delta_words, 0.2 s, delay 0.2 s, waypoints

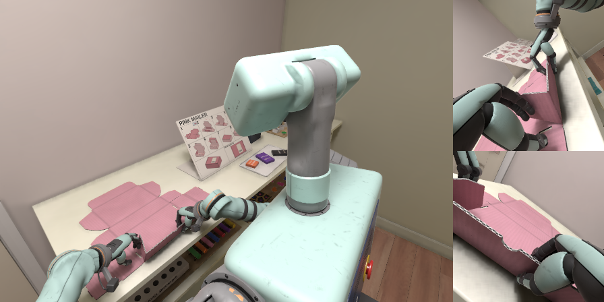R -157 614 565, -28 96 -5, -74 -18 64, 0, tips 13 35 103, 18 43 104, 5 46 104. L -279 586 445, 9 94 32, -26 34 -90, 31, tips 13 -17 104, 17 -62 105, 4 -61 105. Base. Camera 632, 0 47 88, 100 0 0

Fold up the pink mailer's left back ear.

R down 11 tipright 1t505533478i498479487m499490495 L left 77 up 4 away 1 tipaway 2 ccw 9 tipright 1 open 1t501500500i501500501m500500501 B500500500
